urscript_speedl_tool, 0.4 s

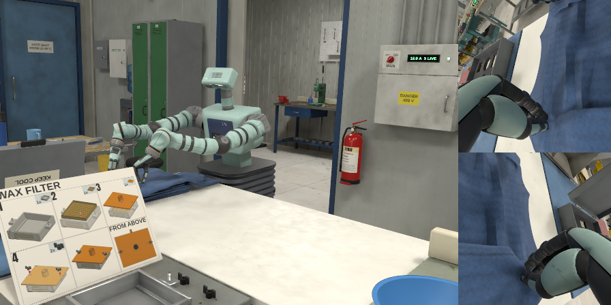R -516 493 1977, -17 98 7, -3 6 -100, 0, tips 14 36 102, 18 48 104, 4 49 105. L -356 492 1835, 10 98 -16, 99 -8 14, 0, tips 13 -37 104, 18 -45 105, 3 -42 105. Base. Camera 1386, 1 19 98, 100 -3 0

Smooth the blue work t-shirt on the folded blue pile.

speedl(in_tool([0.000, 0.000, 0.000, 0.00, 0.00, 0.00]), a=5) # right
rq_move(255) # right
set_thumb([0.000, 0.000, 0.000]) # right
set_index([0.000, 0.000, 0.000]) # right
set_middle([0.000, 0.000, 0.000]) # right
speedl(in_tool([0.005, 0.013, -0.003, 0.07, 0.00, 0.15]), a=5) # left
rq_move(230) # left
set_thumb([0.000, 0.028, 0.002]) # left
set_index([0.000, -0.016, 0.002]) # left
set_middle([0.000, -0.021, 0.001]) # left
set_base([0.000, 0.000, 0.000])
